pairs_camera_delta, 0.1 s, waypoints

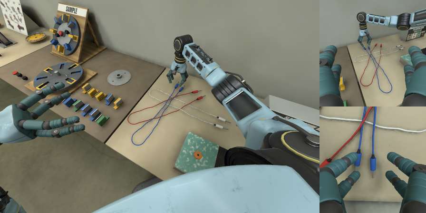R 103 -156 711, -3 62 79, -91 -35 24, 46, tips 19 -31 131, 19 31 131, -19 31 131, -19 -31 131. L -242 -1 307, 78 -40 48, 61 67 -43, 112, tips 19 66 131, 19 -66 131, -19 -66 131, -19 66 131. Base. Camera 562, 0 -58 -81

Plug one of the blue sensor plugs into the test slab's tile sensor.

R: position x=+1 y=+7 z=+9 rotation rx=-0.1 ry=+0.1 rz=+0.0 grip=+1 thumb thumb_x=+0 thumb_y=+0 thumb_z=+0 index index_x=+0 index_y=+0 index_z=+0 middle middle_x=+0 middle_y=+0 middle_z=+0 ring ring_x=+0 ring_y=+0 ring_z=+0 | L: position x=+0 y=+0 z=+0 rotation rx=+0.1 ry=+0.0 rz=+0.0 | base forward=+0 left=+0 turn_left=+0.0
